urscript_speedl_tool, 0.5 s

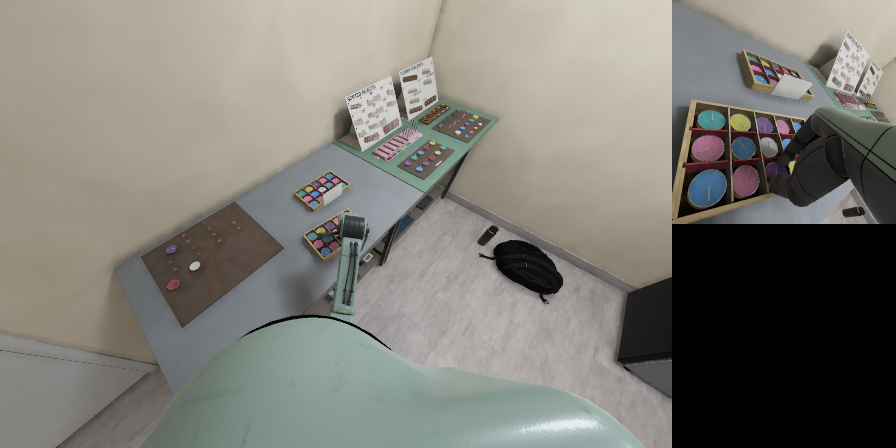R 32 745 518, 0 100 2, 1 -2 100, 4, tips 20 39 148, 21 73 149, 8 51 88, -13 48 80. Base. Head -20 52. Camera 1635, 0 79 62, 100 0 0

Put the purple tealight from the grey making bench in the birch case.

speedl(in_tool([0.000, 0.001, -0.006, 0.00, 0.00, 0.00]), a=5)
rq_move(226)
set_thumb([-0.002, -0.005, 0.002])
set_index([-0.001, 0.008, 0.003])
set_middle([0.000, 0.000, 0.000])
set_ring([0.000, 0.000, 0.000])
set_base([0.000, 0.000, 0.000])
set_head([0.00, 0.00])
